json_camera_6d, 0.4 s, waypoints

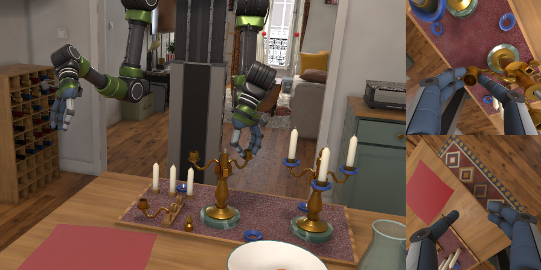R -453 -31 1292, -18 98 -3, -64 -9 76, 51, tips 0 -35 145, 12 33 146, -12 33 146. L 136 50 1254, 8 92 38, -80 29 -53, 20, tips 0 16 144, 12 -21 146, -12 -21 146. Base. Camera 632, 6 -95 -30
{"right": {"position": [-0.453, -0.031, 1.292], "rotation": [-0.749, -0.156, -0.643, -0.637, -0.094, 0.765], "gripper": 0.051, "thumb": [0.000, -0.035, 0.145], "index": [0.012, 0.033, 0.146], "middle": [-0.012, 0.033, 0.146]}, "left": {"position": [0.136, 0.050, 1.254], "rotation": [0.594, 0.260, -0.761, -0.801, 0.286, -0.526], "gripper": 0.020, "thumb": [0.000, 0.016, 0.144], "index": [0.012, -0.021, 0.146], "middle": [-0.012, -0.021, 0.146]}, "base": [0.000, 0.000, 0.000]}

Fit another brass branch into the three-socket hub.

{"right": {"position": [-0.453, -0.031, 1.292], "rotation": [-0.750, -0.156, -0.643, -0.637, -0.093, 0.765], "gripper": 0.051, "thumb": [0.000, -0.035, 0.145], "index": [0.012, 0.033, 0.146], "middle": [-0.012, 0.033, 0.146]}, "left": {"position": [0.110, 0.013, 1.237], "rotation": [0.593, 0.260, -0.762, -0.800, 0.290, -0.525], "gripper": 0.043, "thumb": [0.000, 0.031, 0.146], "index": [0.012, -0.031, 0.146], "middle": [-0.012, -0.030, 0.146]}, "base": [0.000, 0.000, 0.000]}
